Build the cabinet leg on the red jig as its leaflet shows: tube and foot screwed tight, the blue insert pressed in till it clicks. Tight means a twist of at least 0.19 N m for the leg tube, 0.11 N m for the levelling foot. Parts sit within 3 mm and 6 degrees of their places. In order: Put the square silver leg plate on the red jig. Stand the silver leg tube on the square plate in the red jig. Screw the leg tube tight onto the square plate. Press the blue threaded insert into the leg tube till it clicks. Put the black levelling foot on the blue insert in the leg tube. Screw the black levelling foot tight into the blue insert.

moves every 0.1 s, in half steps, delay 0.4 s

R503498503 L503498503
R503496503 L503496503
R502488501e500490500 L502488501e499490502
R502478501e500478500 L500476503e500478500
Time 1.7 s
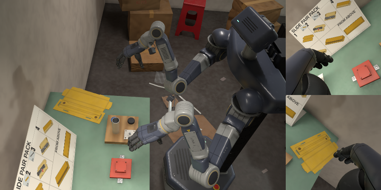C549 R501718485500600500400500494096t515488623i521606624m504606625r487607622l472604602e559732471 L519722379500600500600500506096t515512623i521394624m504394625r487393622l472396602e579735355

R503468503e500470500 L502468504e500468500
R503460503e499462502 L503460503e499462502
R502452504e497454500 L503450503e497454500
R502450504e497452500 L503448503e496452499
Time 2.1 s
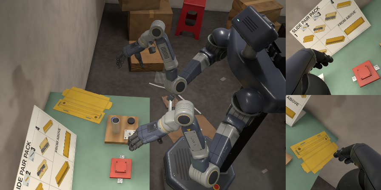C549 R500716485500600500400500494096t515488623i521606624m504606625r487607622l472604602e559731471 L519720378500600500600500506096t515512623i521394624m504394625r487393622l472396602e578734355

R503456503e499458502 L503456503e497458500
R502460501e500462500 L502460501e499462502
R502460501e500462500 L502460501e499462502
R503458503e499460502 L503458503e499460502
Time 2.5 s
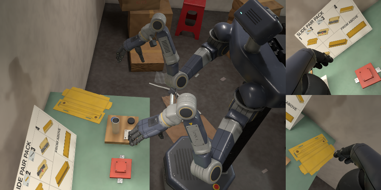C549 R501707485500600500400500494096t515488623i521606624m504606625r487607622l472604602e559722471 L519710379500600500600500506096t515512623i521394624m504394625r487393622l472396602e578725355

R503460503e500462500 L503458503e500460500
R503464503e502464501 L502462504e500464500
R503462503e500462500 L502460504e499462502
R503458503e499458502 L503456503e499460502
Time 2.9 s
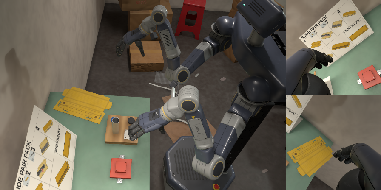C549 R500697485500600500400500494096t515488623i521606624m504606625r487607622l472604602e558713470 L519701378500600500600500506096t515512623i521394624m504394625r487393622l472396602e578716355

R503456503e499458502 L503456503e500458500
R503458503e499458502 L503458503e500460500
R503458503e500460500 L503458503e500460500
R500460503e500460500 L503458503e500460500
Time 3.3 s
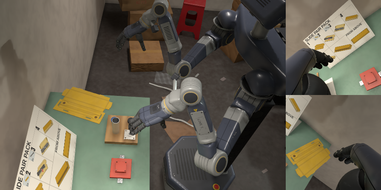C549 R501689485500600500400500494096t515488623i521606624m504606625r487607622l472604602e558704471 L519692379500600500600500506096t515512623i521394624m504394625r487393622l472396602e578707355

R500462503e500462500 L503460503e500462500
R503462503e500462500 L503462503e499464502
R503462503e500464500 L502462504e499464502
R503462503e500464500 L502462504e499464502
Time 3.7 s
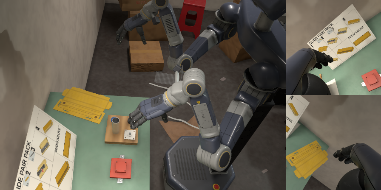C549 R501679485500600500400500494096t515488623i521606624m504606625r487607622l472604602e558695471 L519683379500600500600500506096t515512623i521394624m504394625r487393622l472396602e578698355

R503462503e499464502 L503460503e499462502
R503466503e502466501 L503464503e502466501
R503474503e504472501 L502474501e506474502
R503484503e503484500 L502486501e504484501
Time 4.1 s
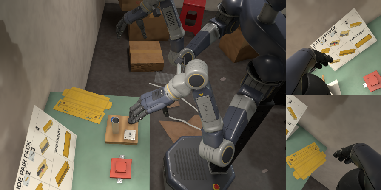C549 R500671485500600500400500494096t515488623i521606624m504606625r487607622l472604602e558686470 L519675379500600500600500506096t515512623i521394624m504394625r487393622l472396602e578689355

L503494503
hold
hold
R502498504
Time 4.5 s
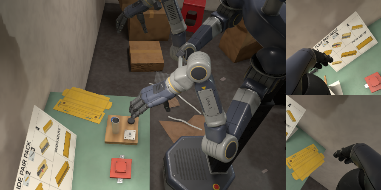C549 R501664485500600500400500494096t515488623i521606624m504606625r487607622l472604602e559679471 L519668378500600500600500506096t515512623i521394624m504394625r487393622l472396602e578682355

hold
B502500500
B511500500
B522500500
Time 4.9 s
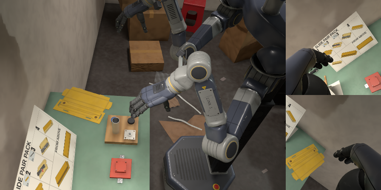C549 R500664485500600500400500494096t515488623i521606624m504606625r487607622l472604602e559678470 L519668378500600500600500506096t515512623i521394624m504394625r487393622l472396602e579681355

B528500500
B526500500
B518500500
hold
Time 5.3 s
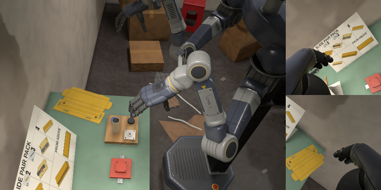C549 R499663485499600500400499494096t515488623i521606624m504606625r487607622l472604602e557678470 L518667378500600500600500506096t515512623i521394624m504394625r487393622l472396602e577681355

hold
hold
hold
hold
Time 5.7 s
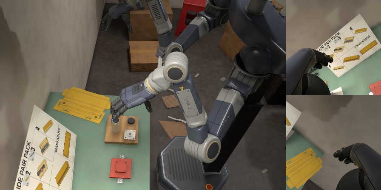C549 R485666484501600500400501494096t515488623i521606624m504606625r487607622l472604602e546678470 L504669378501600500600499506096t515512623i521394624m504394625r487393622l472396602e566681354

hold
hold
hold
hold
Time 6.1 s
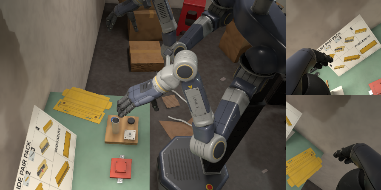C549 R490663484499600500400499494096t515488623i521606624m504606625r487607622l472604602e547678470 L509667378499600500600501506096t515512623i521394624m504394625r487393622l472396602e566681354

hold
L503498503
R497502503 Li501500500r500507501l500501500
Li502500500m501500500r500533498l502518507
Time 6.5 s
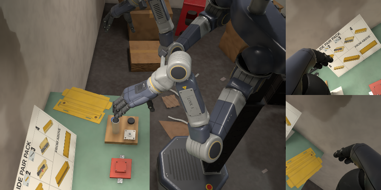C549 R487664484500600500400500494096t515488623i521606624m504606625r487607622l472604602e546678470 L506668378500600500600500506096t515512623i521394624m504394625r487393622l472396602e566681354

Lm502500500r502562474l505549500
Li502500500r502556453l507563475
Lr503533451l505546453
Lr502508471l503518460
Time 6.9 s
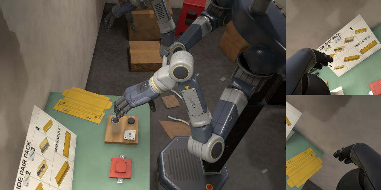C549 R488664484500600500400500494096t515488623i521606624m504606625r487607622l472604602e546678470 L507668378500600500600500506096t515512623i522394624m504394625r488397622l472397603e566681354

Lr500501490l500501479
Ll501500496
L502500507500498500500t500493501i500510501m500508500r500499496l501499497
L501502514500492500500t500488501i500515501m500512500
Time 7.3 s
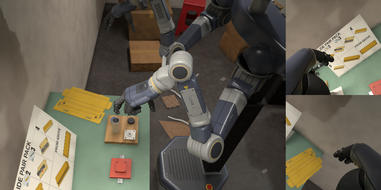C549 R488664484500600500400500494096t515488623i521606624m504606625r487607622l472604602e546678470 L507668378500600500600500506096t515512623i524395624m506394625r490460575l478463572e566681354

L502514523500484500500t500488501i500514500m500512500l500499498e503498497
L501536533500476500500t500489500i500504500m500511500e516500487
L500556540500470500500t500494500i500503500m500505500e522504487
L499572544500468500500t500497500i500502500m500501500e522502487
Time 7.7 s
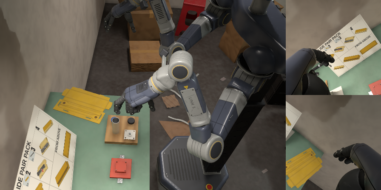C549 R488664484500600500400500494096t515488623i521606624m504606625r487607622l472604602e546678470 L507668378500600500600500508095t515509624i524401625m506398625r490460568l479462561e566681354

L499582547500468500500t500492500i500506500m500503500r500500498l500500499e517496486
L499586547500468500500t500499500i500501500m500502500r500500499e509490489
L498586546499468502500i500499500e497480495
L498586546500468500500r500500501e483476501
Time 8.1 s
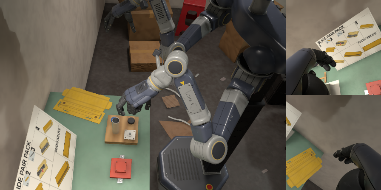C549 R488664484500600500400500494096t515488623i521606624m504606625r487607622l472604602e546678470 L506678385500600500596500527071t515496624i524410625m506410625r490460566l479461560e568682352

L501586545502466501500l500500501e472500518
L499586544500466500500e465528535
L499588544500468500500e465542547
L499588544500468500500e470546551
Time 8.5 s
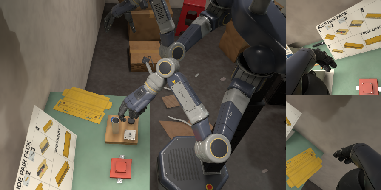C549 R488664484500600500400500494096t515488623i521606624m504606625r487607622l472604602e546678470 L505698395500600500587500550067t515494624i524412625m506411625r490460565l479461559e571679350

L499588544500466500500e472546555
L501586543500466500500e475544557
L501586543499468502500e481546560
L499588541499468502500e484544562
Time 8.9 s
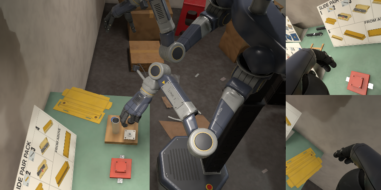C549 R488664484500600500400500494096t515488623i521606624m504606625r487607622l472604602e546678470 L505718405500600500571500570069t515495624i524411625m506411625r490460566l478461560e564683357

L499588541500468500500e486540562
L499588541500468500500e490536565
L500588540500468500500e491534566
L499588538502468501500e491528569
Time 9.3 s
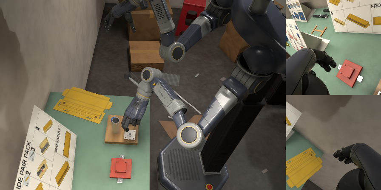C549 R488664484500600500400500494096t515488623i521606624m504606625r487607622l472604602e546678470 L504738414500600500551500586069t515495624i524411625m506411625r490460566l478461560e559694369

L500582534500468503500e491522566
L501570527499470502500
L502554520500474500500
L500534513502480501500
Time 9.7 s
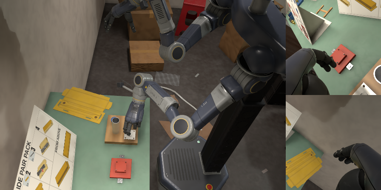C549 R488664485500600500400500494096t515488623i521606624m504606625r487607622l472604602e546678470 L504758422501600500528500596069t515495624i524411625m506411625r490460566l478461560e556702384

L502520507502488501500
hold
hold
L501498498500500500500
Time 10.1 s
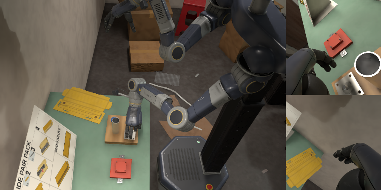C549 R488664485500600500400500494096t515488623i521606624m504606625r487607622l472604602e546678470 L503773428500600500506500600069t515495624i524411625m506411625r490460566l478461560e555706397

hold
L502498501
hold
hold
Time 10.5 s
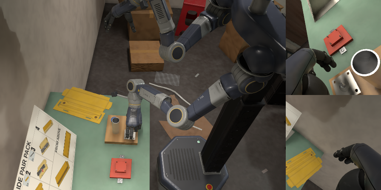C549 R488664485500600500400500494096t515488623i521606624m504606625r487607622l472604602e546678470 L503775428500600500503500600069t515495624i524411625m506411625r490460566l478461560e555706400

L503496503
hold
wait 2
L503500500
L504506498
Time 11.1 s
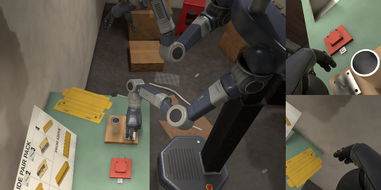C549 R488664485500600500400500494096t515488623i521606624m504606625r487607622l472604602e546678470 L503775428500600500502500600069t515495624i524411625m506411625r490460566l478461560e555706400

L504510498
L504510498
L504508498500498500500
L504508498
L503510500
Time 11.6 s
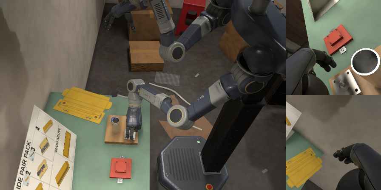C549 R488664485500600500400500494096t515488623i521606624m504606625r487607622l472604602e546678470 L504775428500600500503500600069t515495624i524411625m506411625r490460566l478461560e555707400

L503510500
L504508498
L504508498
L503510500
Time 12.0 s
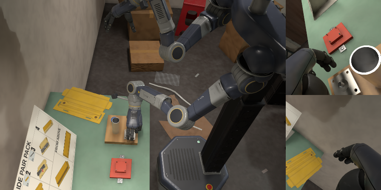C549 R488664485500600500400500494096t515488623i521606624m504606625r487607622l472604602e546678470 L504778428500600500502500600069t515495624i524411625m506411625r490460566l478461560e556707400

L502510501
L503510500
L503508500
L502508501
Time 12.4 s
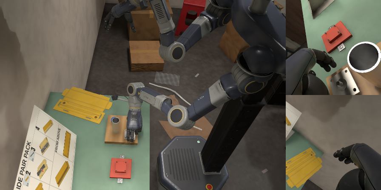C549 R488664485500600500400500494096t515488623i521606624m504606625r487607622l472604602e546678470 L504780428500600500502500600069t515495624i524411625m506411625r490460566l478461560e556708401

L502510501
L503510500
L503508500
L503508500
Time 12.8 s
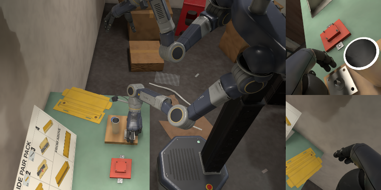C549 R488664485500600500400500494096t515488623i521606624m504606625r487607622l472604602e546678470 L504783428500600500502500600069t515495624i524411625m506411625r490460566l478461560e556708402

L501510498
L503498500
hold
hold
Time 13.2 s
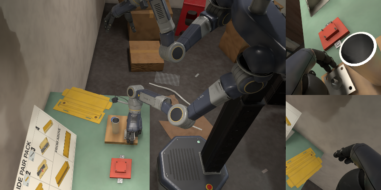C549 R488664485500600500400500494096t515488623i521606624m504606625r487607622l472604602e546678470 L504785428500600500502500600069t515495624i524411625m506411625r490460566l478461560e557709403

hold
L502498501
hold
Lt500498500i500502500m500502500
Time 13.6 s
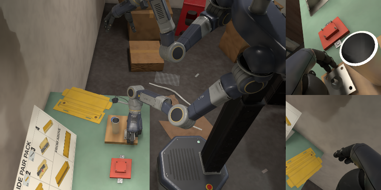C549 R488664485500600500400500494096t515488623i521606624m504606625r487607622l472604602e546678470 L504785428500600500502500600069t515495624i524411625m506412625r490460566l478461560e557709403

L500498500t500494500i500505500m500505500
Li500505500m500501500
Lt500495500i500505500m501500500
Lt500499500i500501500m501501500
Lt500494500i500503500m500504500r500500499l501500499
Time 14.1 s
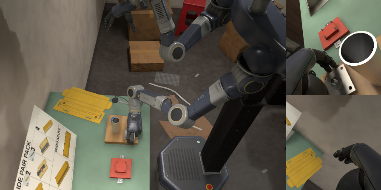C549 R488664485500600500400500494096t515488623i521606624m504606625r487607622l472604602e546678470 L504785428500600500502500600069t515495624i524412625m506411625r490460566l478461560e557709403

Lt500492500i500503500m500505499r500500497l501500497
Lt501491500i500504500
Lt501491499i499506500m500508499r500500497
L503494503t501490499i499508500m500508499r500500497l500500497
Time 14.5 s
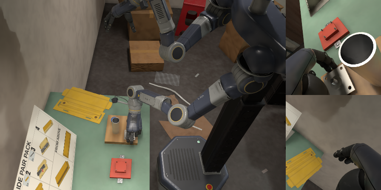C549 R488664485500600500400500494096t515488623i521606624m504606625r487607622l472604602e546678470 L504785428500600500502500600061t515490624i524416625m507412625r490460566l478461560e557709403

L503484500t501488499i499509500m500506500
L500468494t501486498i500510499m500506499r500500497
L500454487r500500497l501499498
L496448468t501485498m500506499l501499498
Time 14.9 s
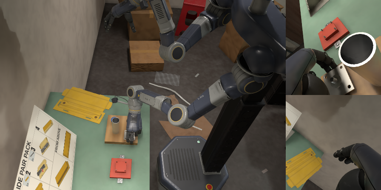C549 R488664485500600500400500494096t515488623i521606624m504606625r487607622l472604602e546678470 L504785428500600500502500600054t515486624i524417625m506416625r490460563l479461557e557709403

L491450443
L488462424r500499498l500499498e508490444
L485478416e510490445
L485494413e513492454
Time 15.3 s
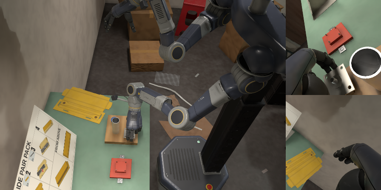C549 R488664485500600500400500494096t515488623i521606624m504606625r487607622l472604602e546678470 L504777426500600500502500600054t515486624i524419625m507418625r490460559l479460554e557708400

L485504413i499509499r499499499l500499499e517494459
L486512415e516494466
L485522416499498502500e513496472
L487528429r500498499e507498482
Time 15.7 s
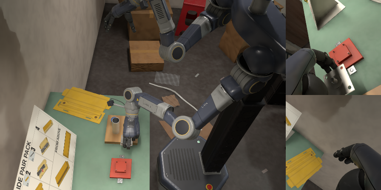C549 R488664484500600500400500494096t515488623i521606624m504606625r487607622l472604602e546678470 L501771411500600500502500600053t515486624i524419625m507418625r491459557l479459552e559707388

L493532447e504500493
L496528468
L499524486
L501514498
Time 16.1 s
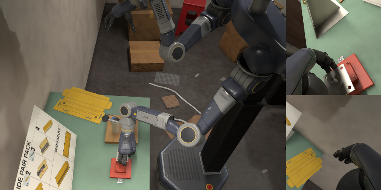C549 R488664484500600500400500494096t515488623i521606624m504606625r487607622l472604602e546678470 L496775389500600500501500600053t515486624i524419625m507418625r490458557l478458551e563706379

hold
hold
hold
L503498503
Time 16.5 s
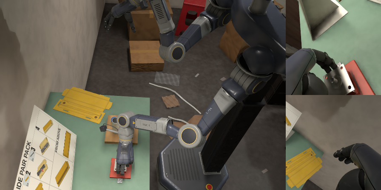C549 R488664484500600500400500494096t515488623i521606624m504606625r487607622l472604602e546678470 L495781383500600500501500600053t515486624i524419625m507418625r490457556l478458551e564706379

L503498505
L505500507498498499500
L505500507
L503502505
L502504504
L502506501t503485498
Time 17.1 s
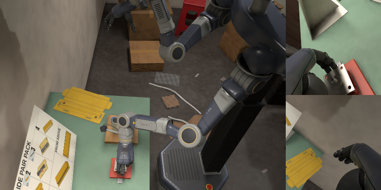C549 R488664484500600500400500494096t515488623i521606624m504606625r487607622l472604602e546678470 L495782383500600500501500600053t515486624i524419625m507418625r490457556l478458551e564707379

L502508501
L502508501
L502506501
L503506503
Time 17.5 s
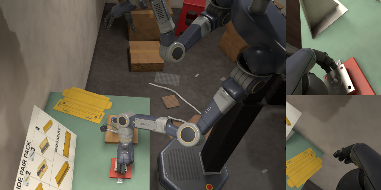C549 R488664484500600500400500494096t515488623i521606624m504606625r487607622l472604602e546678470 L495783384500600499500501600053t515486624i524419625m507418625r490457556l478458551e563707380

L503508503
L502506501
Lt500485498
hold
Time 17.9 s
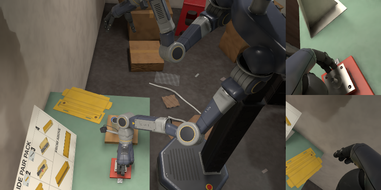C549 R488664484500600500400500494096t515488623i521606624m504606625r487607622l472604602e546678470 L495785384500600499500501600053t516486624i524418625m507418625r490457556l478458551e563707381

L503498500
hold
hold
hold
